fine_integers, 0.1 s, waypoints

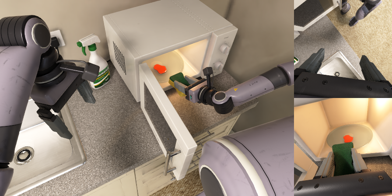R 547 -172 136, 93 9 -36, 9 -100 -1, 45. L 414 242 360, -13 -11 -98, -67 75 1, 94. Camera 94 226 767, 55 -29 -78, -47 -88 0
54672,-17204,13600,-25354,-1101,-17452,4460,41355,24237,35959,10615,-27797,854,9367

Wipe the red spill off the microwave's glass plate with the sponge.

55871,-18075,9953,-26162,-150,-17358,4342,41363,24204,35965,10618,-27788,854,9367
